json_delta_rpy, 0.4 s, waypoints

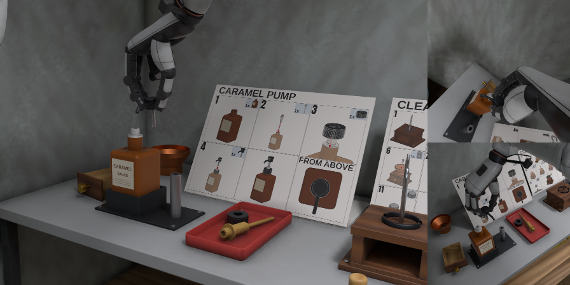R 589 -29 254, 8 1 -100, 20 98 3, 19, tips 21 47 176, 34 86 177, 9 88 177, -14 59 80, -31 60 72. Camera -331 -547 400, 90 37 -22, 38 -92 2

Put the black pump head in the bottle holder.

{"arm": {"position": {"x": -4.9, "y": -58.9, "z": -31.0}, "rotation": {"roll": -0.3, "pitch": 4.0, "yaw": -5.5}, "grip": 0.03, "thumb": {"thumb_x": 1.1, "thumb_y": 20.9, "thumb_z": -7.1}, "index": {"index_x": -2.0, "index_y": -9.4, "index_z": -3.0}, "middle": {"middle_x": -0.5, "middle_y": -11.6, "middle_z": -4.6}, "ring": {"ring_x": -0.1, "ring_y": 1.2, "ring_z": -0.6}, "little": {"little_x": 0.6, "little_y": 0.0, "little_z": -0.3}}}
